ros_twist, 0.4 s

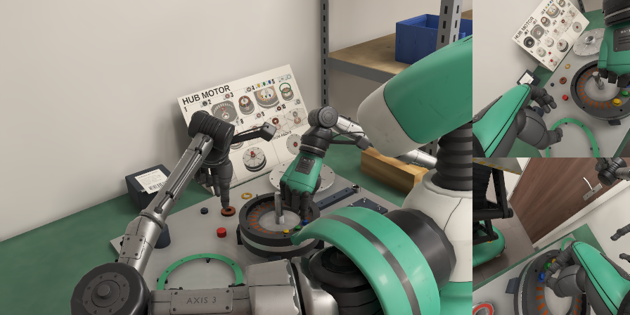R 421 -27 113, 10 5 -99, -44 90 0, 0, tips 14 41 123, 17 51 125, 7 44 66, -10 42 59, -21 41 54. L 469 147 214, -1 1 -100, -91 41 1, 36, tips 15 -21 124, 24 -73 125, 6 -72 125, -10 -40 66, -21 -39 60. Base. Camera -269 554 742, 76 -46 -46, -56 -83 -9

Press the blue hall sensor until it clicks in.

right_twist: {linear: {x: 0.000, y: 0.000, z: 0.042}, angular: {x: 0.00, y: 0.00, z: 0.00}}
right_gripper: {position: 0.010}
right_thumb: {thumb_x: -0.002, thumb_y: -0.026, thumb_z: 0.006}
right_index: {index_x: -0.003, index_y: 0.030, index_z: 0.003}
right_middle: {middle_x: -0.002, middle_y: 0.002, middle_z: 0.007}
right_ring: {ring_x: 0.000, ring_y: -0.006, ring_z: 0.012}
right_little: {little_x: -0.001, little_y: 0.000, little_z: 0.008}
left_twist: {linear: {x: 0.000, y: 0.000, z: 0.000}, angular: {x: 0.00, y: 0.00, z: 0.00}}
left_gripper: {position: 0.036}
left_thumb: {thumb_x: 0.000, thumb_y: 0.000, thumb_z: 0.000}
left_index: {index_x: 0.000, index_y: 0.000, index_z: 0.000}
left_middle: {middle_x: 0.000, middle_y: 0.000, middle_z: 0.000}
left_ring: {ring_x: 0.000, ring_y: 0.000, ring_z: 0.000}
left_little: {little_x: 0.000, little_y: 0.000, little_z: 0.000}
cmd_vel: {linear: {x: 0.000, y: 0.000}, angular: {z: 0.000}}
